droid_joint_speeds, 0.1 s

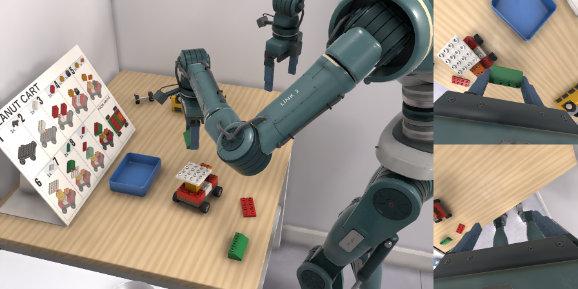R joints 121 -5 -134 107 -62 42 -94, 353 14 214, 0 0 -100, 0 -100 0, 110. L joints 30 42 -37 100 49 -100 83, 444 280 127, 3 3 -100, 75 -66 0, 63. Torso joints 467. Base. Camera -220 1039 840, 49 -64 -59, -79 -61 1

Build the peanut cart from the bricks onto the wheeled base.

[0.00, 0.00, 0.00, 0.00, 0.00, 0.00, 0.00, 0.00, -0.17, 0.13, 0.26, 0.17, -0.02, -0.16, 0.69, 0.54, 0.000, 0.000, 0.000, 0.00]
